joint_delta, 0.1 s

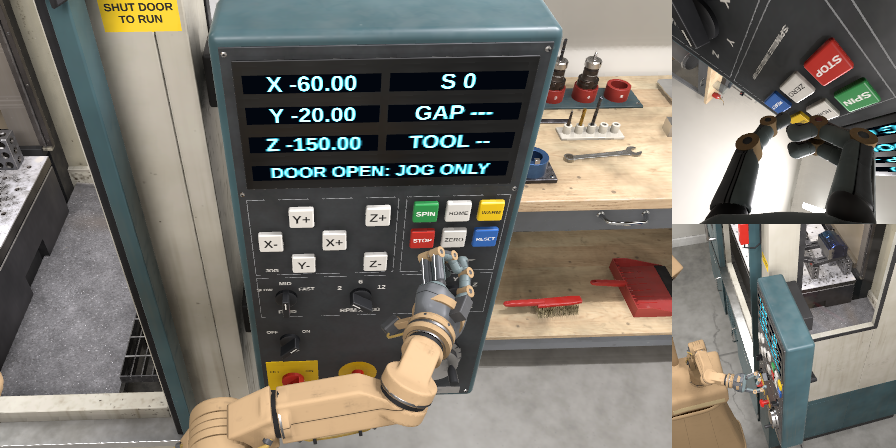R joints 84 19 65 66 68 -145, 293 -411 1351, 90 -44 -3, 32 61 73, 0, tips 0 0 122, 10 9 91, -10 10 91. Torso joints 461. Camera -299 -222 1966, 74 -2 -67, -3 -100 0

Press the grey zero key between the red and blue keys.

R500499501500500499501t500500500i500501500m500500500
